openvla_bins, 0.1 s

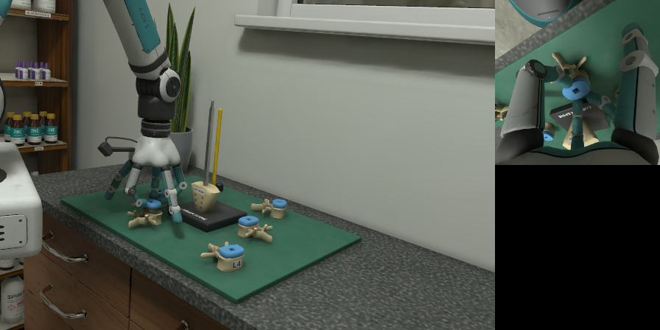R -203 82 976, -10 96 24, 52 -16 84, 31, tips 0 -25 132, 95 -31 143, 13 18 132, -13 19 133, -98 -31 141. Base. Camera 391, 10 -96 -24

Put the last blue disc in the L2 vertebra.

129 129 129 128 128 128 26 128 128 128 128 128 128 128 128 128 128 128 128 128 128 128 128 128 128
